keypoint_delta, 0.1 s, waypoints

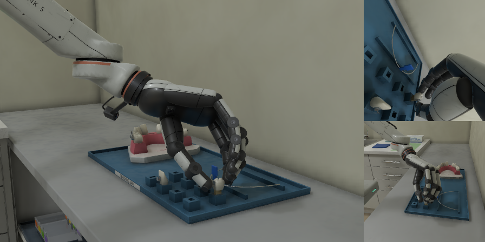R 53 246 774, 33 81 -49, 92 -16 36, 21, tips 21 46 176, 30 89 178, 6 88 178, -17 85 172, -40 88 155. Base. Camera 1159, 0 19 98, 100 2 0

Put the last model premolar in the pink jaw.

R500475500504499502496501498t501503500i500498500m500499500r500500500l500500500 B500500500
